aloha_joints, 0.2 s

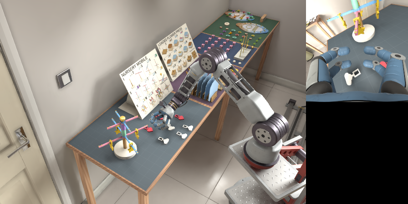R joints 74 56 102 79 65 -46, 631 -470 878, 86 25 -45, 12 -95 -29, 29, tips 18 -22 131, 18 23 131, -18 23 131, -18 -22 131. Torso joints 441. Base. Camera 1164 559 2047, -34 -68 -64, -89 45 0
[1.298, 0.978, 1.776, 1.373, 1.142, -0.805, 0.23, 0.018, -0.022, 0.131, 0.018, 0.023, 0.131, -0.018, 0.023, 0.131, -0.018, -0.022, 0.131, 0.441, 0.000, 0.000, 0.000]

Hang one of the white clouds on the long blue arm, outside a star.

[1.245, 0.946, 1.707, 1.097, 1.048, -0.319, 0.23, 0.018, -0.022, 0.131, 0.018, 0.023, 0.131, -0.018, 0.022, 0.131, -0.018, -0.022, 0.131, 0.441, 0.000, 0.000, 0.000]
